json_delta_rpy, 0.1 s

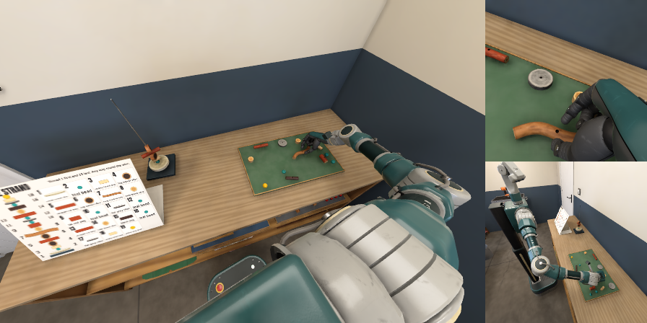R 437 -563 46, 7 37 -93, 98 -19 0, 11, tips 15 28 124, 15 65 125, 6 43 74, -10 40 66, -21 39 59. Base. Head -28 55. Camera 115 -40 687, 51 -26 -82, -46 -89 0

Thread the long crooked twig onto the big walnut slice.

{"arm": {"position": {"x": 1.0, "y": 1.0, "z": -2.0}}}
